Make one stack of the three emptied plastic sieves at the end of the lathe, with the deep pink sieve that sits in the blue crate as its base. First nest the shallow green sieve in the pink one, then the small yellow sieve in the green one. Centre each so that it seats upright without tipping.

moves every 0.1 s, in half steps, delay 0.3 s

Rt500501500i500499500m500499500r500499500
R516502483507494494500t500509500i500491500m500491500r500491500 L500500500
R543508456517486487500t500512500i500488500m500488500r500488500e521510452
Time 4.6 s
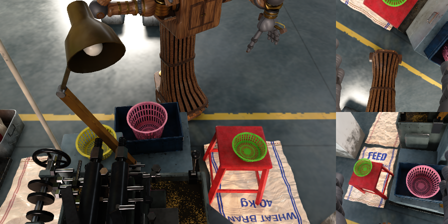C549 R484657550532561428406513469126t500425645i523574647m500574647r477574647e408684587 L608690519500600500414500449126t500576645i523426647m500426647r477426647e600659600

R565518432527480479500t500511499i500489499m500489499r500489499e530516441
R571528424534480475500t500508499i500490499m500490499r500490499e548536417
R578536425538478472500t500507500i500489500m500489500r500489500e563556404
R583548423540480472500t500506500i500488500m500488500r500488500e568566413 Le499494502
R588558426541482471500t500507500i500488500m500488500r500488500e573576424
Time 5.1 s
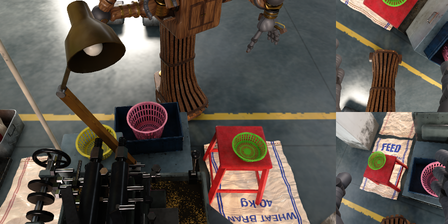C549 R495660540547567442412528462107t500437645i523561647m500561647r477561647e412686577 L608691519500600500414500449126t500576645i523426647m500426647r477426647e600660600

R590566431545484470500t500507500i500488500m500488500r500488500e573582438
R588574438547486469500t500508499i500488500m500488500r500488500e572588454 L501500502
R587580443547488469500t500509499i500488500m500488500r500488500e570592469
R585582450547492469500t500510500i500488500m500488500r500488500
R584584458547494469500t500511500i500490500m500490500r500490500
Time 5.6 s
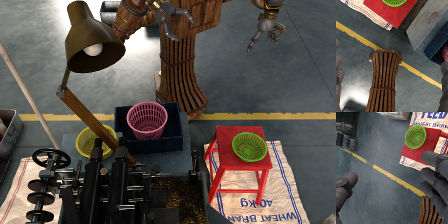C549 R519675520573566481432566468081t500445645i523543647m500543647r477543647e432706554 L608690519500600500414500449126t500576645i523426647m500426647r477426647e600659600

R581586465547496469500t500511500i500495500m500495500r500495500
R581588470547498469500t500511500i500496500m500496500r500496500
R578586475549500469500t500512500
R573586480549502469500t500502500
R570584481548504471500t500508498i500494499m500494499r500494499
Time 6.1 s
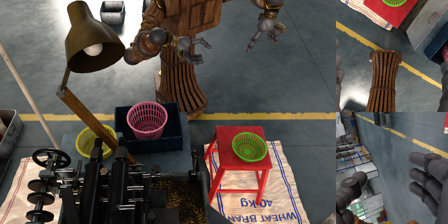C549 R542698508590543512457590500053t500459645i523530647m500530647r477530647e451731549 L608690519500600500414500449126t500576645i523426647m500426647r477426647e600659600

R568582484548508471500t500505500i500499500m500499500r500499500
R564578485550510471500t500507499i500497499m500497499r500497499
R559576487550512471500t500500501i500502500m500502500r500502500
R556576485548514471500t500501500
R551574483548516473500
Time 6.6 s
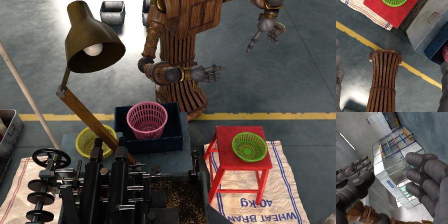C549 R562721503598507521485589544039t500469644i523525646m500525646r477525646e468753557 L608691519500600500414500449126t500576645i523426647m500426647r477426647e600659600

R547572482548518473500t500501500
R540572482549520475500
R535572479548522477500
R531572476548524479500
R528572475548524479500
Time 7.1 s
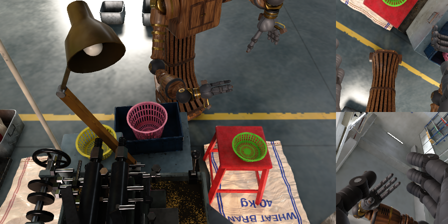C549 R576741498596474502514559579039t500470645i523527646m500527646r477527646e482769571 L608691519500600500414500449126t500576645i523426647m500426647r477426647e600659600

R522576475549526481500
R517578474549526483500
R513580473550526485500
R511582474550528485500
R508586477550528487500
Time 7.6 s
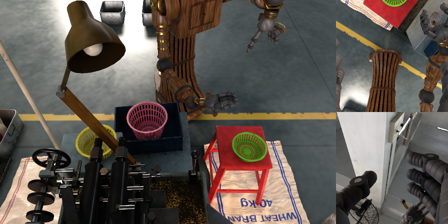C549 R584761490586463466542514590039t500471645i523527646m500527646r477527646e493777585 L609691519500600500414500449126t500576645i523426647m500426647r477426647e600659600

R504588480551526489500
R503590482553524490500
R502592487554524492500
R502592493555522494500
R502592499555520494500
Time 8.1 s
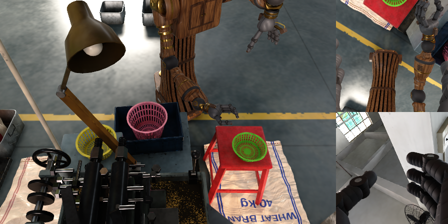C549 R585785482569478431561467572039t500471645i523527646m500527646r477527646e503780594 L609691519500600500414500449126t500576645i523426647m500426647r477426647e600659600

R504590505555520496500
R505582511553516497500
R508566514545512497500
R508556514539508497500
R511552516539506497500
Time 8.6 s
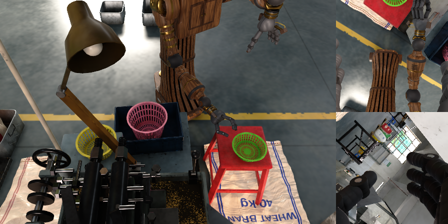C549 R586811481554514417568435533039t500471645i523527646m500527646r477527646e510780599 L609691520500600500414500449126t500576645i523426647m500426647r477426647e600659601

R518552524547504496500
R525552536555502494500
R532544545557498494500
R535532548556494492500 Le498486507
R537514547552490491500
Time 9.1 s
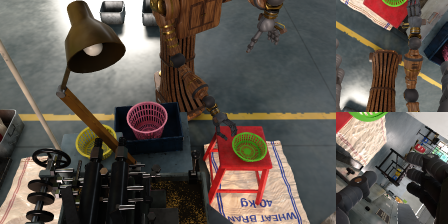C549 R590828487550545426567425499039t500471645i523527646m500527646r477527646e514778599 L608691519500600500414500449126t500576645i523426647m500426647r477426647e600662599

R534502544545488491500 L501498502
R529492533535488492500
R519490523524490495500
R510494512512494497500
hold
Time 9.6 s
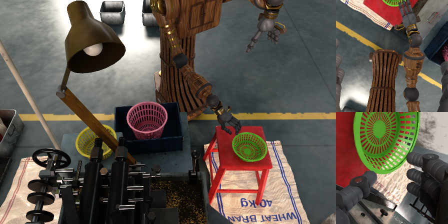C549 R599834500559569457562428469039t500471645i523527646m500527646r477527646e518776595 L609691519500600500414500449126t500576645i523426647m500426647r477426647e600660600

hold
hold
hold
R500500500 L500502500
R500512500e500512500 L500512500e500510500
R501528502e500530500 L499526502e500528500
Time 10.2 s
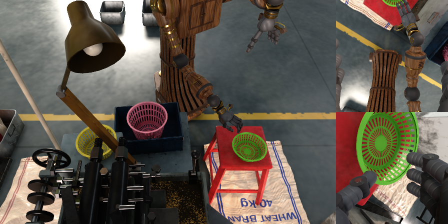C549 R601833502562571465562429465039t500471645i523527646m500527646r477527646e519775592 L609690519500600500414500449126t500576645i523426647m500426647r477426647e600659600

R499538502e501542502 L499538502e499538502
R498538501e500542500 L499538502e499540502
R500532500500500500500e500536500 L500532500e500536500
R502516499e502518499 L502518499e502522499
R504502501e502504499 L502504501e502506499
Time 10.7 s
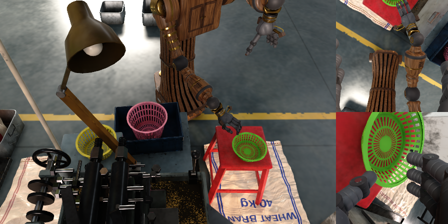C549 R601838502562571465562429465039t500471645i523527646m500527646r477527646e518780593 L608696519500600500414500449126t500576645i523426647m500426647r477426647e599664600

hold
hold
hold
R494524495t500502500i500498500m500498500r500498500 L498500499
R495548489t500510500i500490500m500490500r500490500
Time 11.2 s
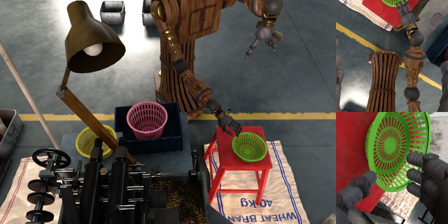C549 R602843502562571465562429465039t500471645i523527646m500527646r477527646e519785592 L609700519500600500414500449126t500576645i523426647m500426647r477426647e600669600

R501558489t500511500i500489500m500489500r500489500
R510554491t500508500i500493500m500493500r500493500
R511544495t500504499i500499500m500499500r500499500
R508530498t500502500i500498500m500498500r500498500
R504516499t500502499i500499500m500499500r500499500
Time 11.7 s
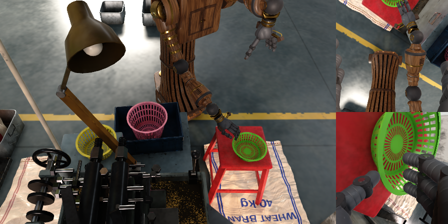C549 R601851500562571465562429465026t500477645i523520646m500520646r477520646e520783588 L608701519500600500414500449126t500576645i523426647m500426647r477426647e600670600

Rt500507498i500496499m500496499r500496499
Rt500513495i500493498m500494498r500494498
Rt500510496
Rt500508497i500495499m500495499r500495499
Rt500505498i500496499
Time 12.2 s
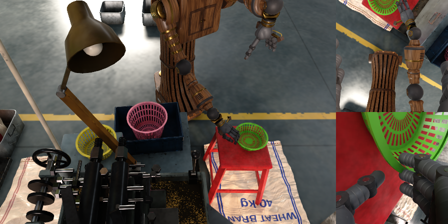C549 R603859499562571465561429465017t500482644i523517646m500517646r477516646e523779582 L608701519500600500414500449126t500576645i523426647m500426647r477426647e600670600

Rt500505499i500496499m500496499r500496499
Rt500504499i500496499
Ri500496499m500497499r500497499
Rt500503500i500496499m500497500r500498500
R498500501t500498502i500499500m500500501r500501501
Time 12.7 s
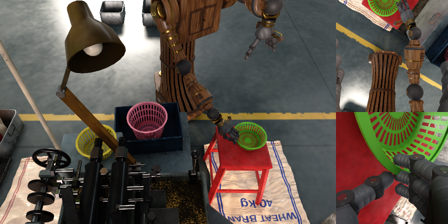C549 R603859499562571465561429465000t500494640i523511645m500510644r477510644e523779582 L609701519500600500414500449126t500576645i523426647m500426647r477426647e600670600

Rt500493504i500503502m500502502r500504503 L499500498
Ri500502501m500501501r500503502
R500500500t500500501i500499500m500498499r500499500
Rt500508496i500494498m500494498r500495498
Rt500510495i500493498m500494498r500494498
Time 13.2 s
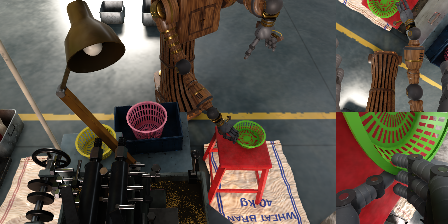C549 R603858499562571465561429465000t500493641i523510645m500510645r477509645e523779583 L608701519500600500414500449126t500576645i523426647m500426647r477426647e600671600

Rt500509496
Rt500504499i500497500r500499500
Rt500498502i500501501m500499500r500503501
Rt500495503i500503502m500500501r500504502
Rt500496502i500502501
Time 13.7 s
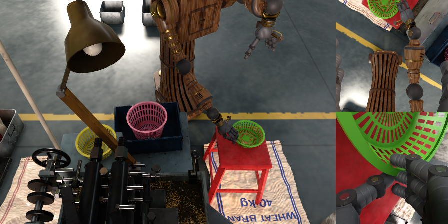C549 R603859499562571465561429465000t500495641i523507644m500508645r477505644e523779582 L608700519500600500414500449126t500576645i523426647m500426647r477426647e600671600

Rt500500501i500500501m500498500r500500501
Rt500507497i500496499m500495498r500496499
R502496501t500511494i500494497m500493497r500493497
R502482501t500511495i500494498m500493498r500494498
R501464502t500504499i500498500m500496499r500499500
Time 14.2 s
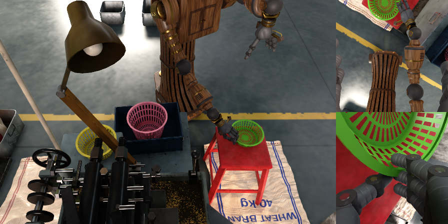C549 R603859499561571465561429465000t500492644i523508646m500509646r477508646e523779582 L608700519500600500414500449126t500576645i523426647m500426647r477426647e600671600

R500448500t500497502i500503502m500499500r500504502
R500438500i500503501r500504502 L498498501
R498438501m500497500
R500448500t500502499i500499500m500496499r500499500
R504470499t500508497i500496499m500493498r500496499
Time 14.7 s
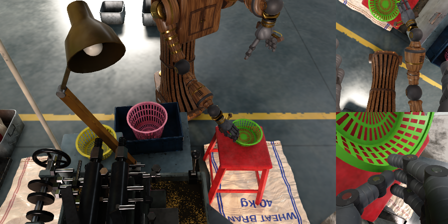C549 R603850499561571465562429465000t500494643i523505646m500509647r477504645e521781586 L608701519500600500414500449126t500576645i523426647m500426647r477426647e599668601

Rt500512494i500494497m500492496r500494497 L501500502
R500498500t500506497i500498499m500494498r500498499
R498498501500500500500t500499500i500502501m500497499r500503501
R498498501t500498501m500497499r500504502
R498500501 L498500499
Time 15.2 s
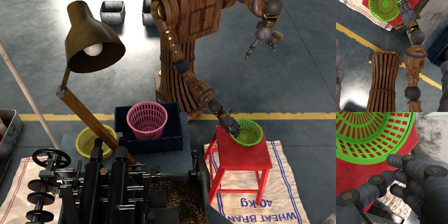C549 R603841499561571465562429465000t500496643i523502644m500508647r477502644e520783590 L609701519500600500414500449126t500576645i523426647m500426647r477426647e600669600

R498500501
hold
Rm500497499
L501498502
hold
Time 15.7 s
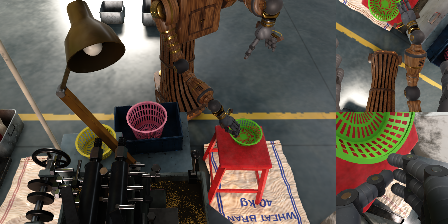C549 R603841499561571465562429465000t500493644i523504646m500508647r477505646e520783590 L608701519500600500414500449126t500576645i523426647m500426647r477426647e599669600

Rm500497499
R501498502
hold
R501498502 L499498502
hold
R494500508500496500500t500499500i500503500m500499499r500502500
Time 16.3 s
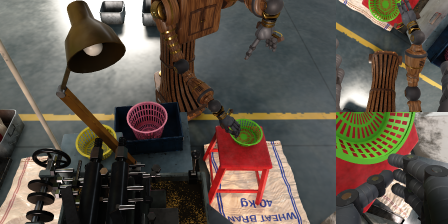C549 R603841499561571465562429465000t500493644i523504646m500508647r477505646e520783590 L609701519500600500414500449126t500576645i523426647m500426647r477426647e600668601

R488500524500490500500t500491501i500510501m500506500r500509501
R482502543501482502500t500483501i500516501m500513500r500517501
R479500556500476500500t500482501i500517501m500516500r500517501
R477502563500474500500i500513500r500513500
R478502561502474499500t500492500
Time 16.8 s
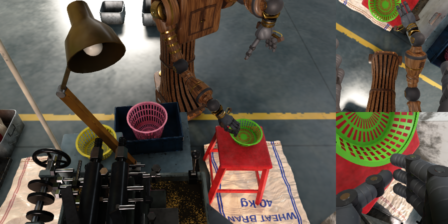C549 R602841503563571469564430468003t500490644i523510646m500510647r477509646e519785592 L609701519500600500414500449126t500576645i523426647m500426647r477426647e600671600

R484502551502478499500
R487502541499482498500
R490500528499488498500t500497500i500503500m500503500r500503500
Rt500497500
hold
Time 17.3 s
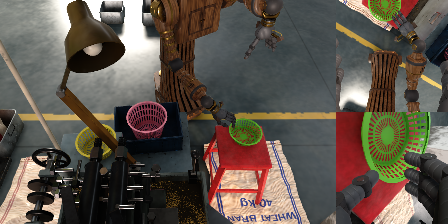C549 R597842519568571483569430483033t500474645i523525646m500525647r477525646e512789600 L609701519500600500414500449126t500576645i523426647m500426647r477426647e600670600

hold
R500500500
hold
R499498502 L499496502
R502500501
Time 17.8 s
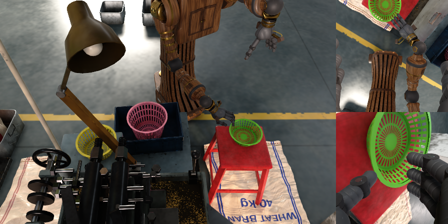C549 R595842521569571486569429485039t500471645i523528646m500527647r477528646e510790602 L608701519500600500414500449126t500576645i523426647m500426647r477426647e600669600

L504500499
hold
hold
hold
hold
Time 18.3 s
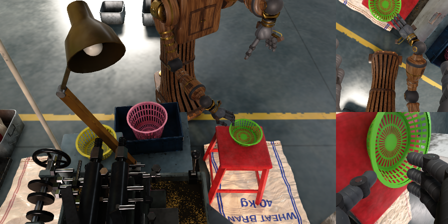C549 R596842521569571486569429485039t500471645i523528646m500527647r477528646e510790602 L609701519500600500414500449126t500576645i523426647m500426647r477426647e599669600

R496500499
hold
hold
hold
L500500500
R502504499t500505500i500496500m500495500r500496500
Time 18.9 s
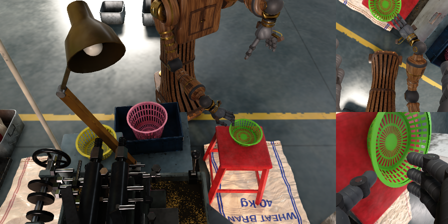C549 R595842521569571486569429485039t500471645i523528646m500527647r477528646e510790602 L609701519500600500414500449126t500576645i523426647m500426647r477426647e600669600

R506524498t500512500i500488500m500487500r500488500
R511544501t500512500
R515556500t500502499i500499500m500499499r500499500 L499496502
R515558495t500507498i500497499m500496499r500497499 L499500498
R511548495t500502500i500499500m500498500r500499500
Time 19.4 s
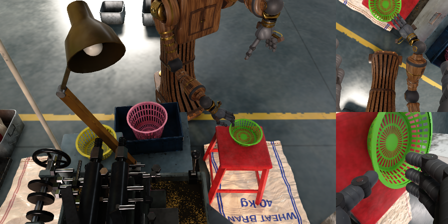C549 R596844521569571486569429486031t500474645i523524646m500523647r477524647e510790601 L609701519500600500414500449126t500576645i523426647m500426647r477426647e600669601

R507532496t500508498i500495499m500494499r500495499
R504516499t500511496i500494498m500493498r500493498
Rt500513495i500493498m500492498r500492498
hold
Ri500495499m500496499r500495499
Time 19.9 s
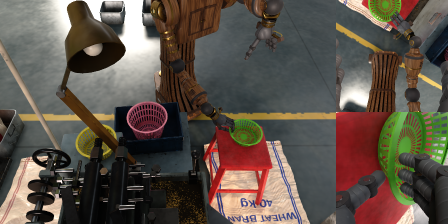C549 R599858520569571486569429485015t500483644i523517646m500515646r477517646e514788596 L609701519500600500414500449126t500576645i523426647m500426647r477426647e600670600

R503500503
R503496503t500507498i500494499m500497499r500494499
R501482502r500494498
R498464501t500508497 L499496502
R500446500t500509496i500494498m500496499r500493498
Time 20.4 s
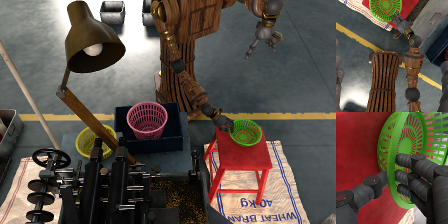C549 R600858520569571486569429485001t500490642i523513645m500509645r477513645e515787596 L609701519500600500414500449126t500576645i523426647m500426647r477426647e600669600

R502438499 L504502499
R502440501
R502446501
R500466500
hold
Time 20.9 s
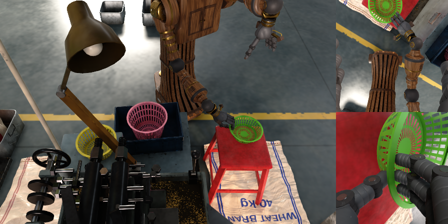C549 R599848520569571486569429485000t500490642i523512646m500508645r477512646e513789599 L609701519500600500414500449126t500576645i523426647m500426647r477426647e600669600

hold
hold
hold
hold
L497496503
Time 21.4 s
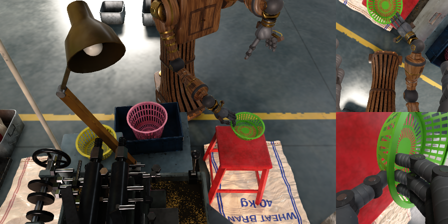C549 R600841520569571486569429485000t500490642i523512646m500508645r477512646e513789601 L609701519500600500414500449126t500576645i523426647m500426647r477426647e600669600

R499498502500500500500
hold
R500500500 L499502498
hold
hold
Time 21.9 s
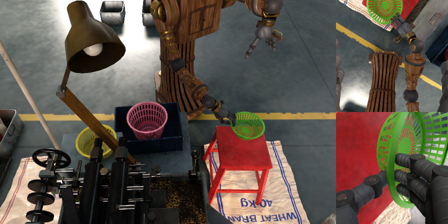C549 R600841521569571486569429486000t500490642i523512646m500508645r477512646e513789601 L609700520500600500414500449126t500576645i523426647m500426647r477426647e600670600

R501494502 L499494502e499492502
R500486500e500486500 L500486500e499478502
R500472500e500472500 L500472500e499464502
R501458502e500462500 L501458502e502462499
R501446502e501458502 L501446502e505470494
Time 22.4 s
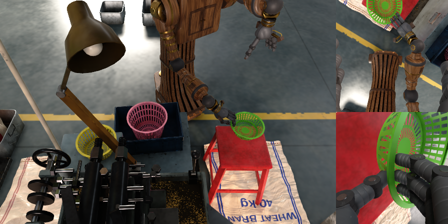C549 R600840521569571486569429486000t500490642i523512646m500508645r477512646e513789601 L608700519500600500414500449126t500576645i523426647m500426647r477426647e600670600

R501446502e501456502 L501446502e505468494
R498450501e501456502 L498450501e500458500
R499452502e500456500 L498452501e500456500
R502454501e502456499 L501454502e500454500
R504458501e504456499 L504458499e502454501
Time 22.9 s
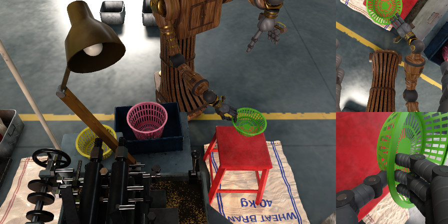C549 R600829520569571486569429485000t500490642i523512646m500508645r477512646e513779601 L608689519500600500414500449126t500576645i523426647m500426647r477426647e600661599

R502456499e502456499 L504456499e502456499
R500454500e500456500 L502454499e500456500
R498460501e499456498 L498460501e497448503
R498474501e499464498 L498472501e495438510
L498488501e494462508
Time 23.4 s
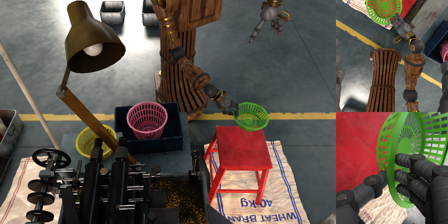C549 R600817521569571486569429486000t500490642i523512646m500508645r477512646e514766601 L609676519500600500414500449126t500576645i523426647m500426647r477426647e600649599

R498498499
hold
hold
R501496502 L499496502
R497494503
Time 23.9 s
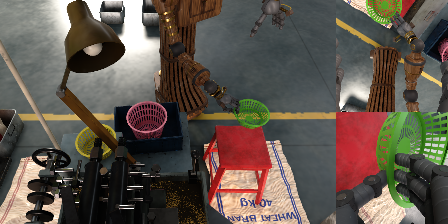C549 R600811521569571486569429486000t500490642i523512646m500508645r477512646e513759601 L608671519500600500414500449126t500576645i523426647m500426647r477426647e599638600

R476484505501508502500
R452472508504516505500
R433460514504522507500 L498500501
R422452517504526507500t500509497i500493497m500497499r500493497
R416448519507528508500
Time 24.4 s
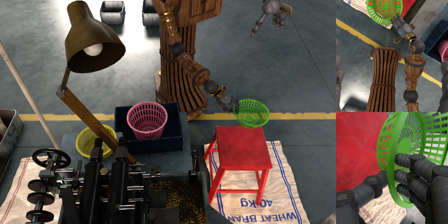C549 R598809521568571485569430484000t500490642i523512646m500508645r477512646e512760602 L609670519500600500414500449126t500576645i523426647m500426647r477426647e600641600

R416446519507530508500
R416448519504530507500
R415448517504530507500
R415446515502532508500
R415446515502534506500
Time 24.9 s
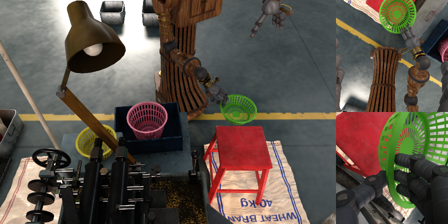C549 R577797525558577473568436463000t500490643i523512645m500508645r477512646e500764615 L608671520500600500414500449126t500576645i523426647m500426647r477426647e600639600

R413450516502534506500
R412452514502536506500 L500498500
R414456511499536504500
R414462511499534502500
R412470512499534502500
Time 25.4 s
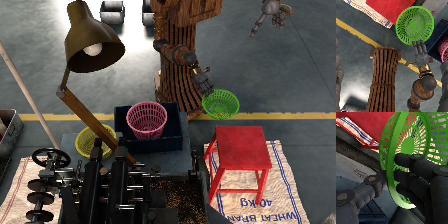C549 R553783530543581459557441443000t500490643i523512645m500508645r477512646e485765622 L609671520500600500414500449126t500576645i523426647m500426647r477426647e599638601

R409474510497536503500
R410482506497536503500 L499498502
R415490502494534502500 L504500499
R415500500494534500500 L504500499
R413506501494536500500
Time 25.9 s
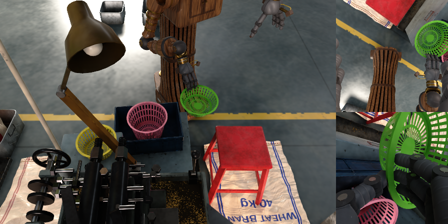C549 R528773533525581447536441428000t500490643i523512645m500508645r477512646e462761623 L608670520500600500414500449126t500576645i523426647m500426647r477426647e599639600

R410508500492536500500
R410514500489534499500
R410520498489534499500 L498498501
R412526493489534499500
R416530492489532497500
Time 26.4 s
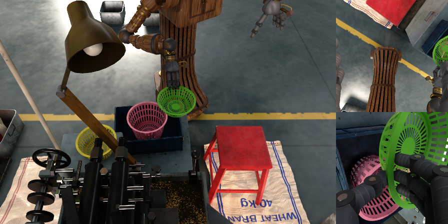C549 R504773533506578437512437423000t500490643i523512645m500508645r477512646e432743618 L609671519500600500414500449126t500576645i523426647m500426647r477426647e600639600

R421532492489530497500
R431526493491522498500
R446518495494514500500
R468508497
R489502499t500510495i500493498r500492497
